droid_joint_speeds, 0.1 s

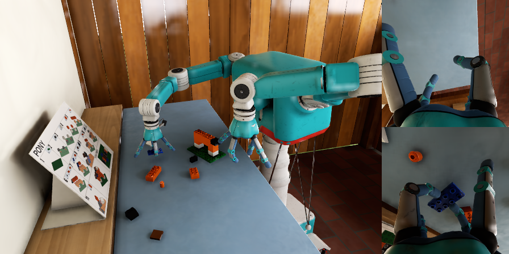R joints 88 24 -76 58 87 -84 -32, 577 -82 37, 0 -1 -100, 12 99 -1, 27, tips 0 -20 110, 82 0 120, 0 20 110, -84 0 118. L joints 123 88 -109 119 -68 79 -116, 400 338 202, 1 0 -100, -96 -29 -1, 46, tips 0 29 123, 96 0 108, 0 -30 123, -92 0 112. Torso joints 304. Base. Camera 796 959 651, -32 -84 -43, -92 38 -5

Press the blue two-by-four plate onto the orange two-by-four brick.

[0.28, 0.40, -0.07, 1.13, 0.25, -0.11, 0.50, 0.91, 0.000, 0.000, 0.000, 0.000, 0.000, 0.000, 0.000, 0.000, 0.000, 0.000, 0.000, 0.000, 0.02, 0.01, 0.01, 0.00, 0.01, 0.02, 0.00, 0.63, 0.000, 0.000, 0.000, 0.000, 0.000, 0.000, 0.000, 0.000, 0.000, 0.000, 0.000, 0.000, -0.007, 0.000, 0.000, 0.00]
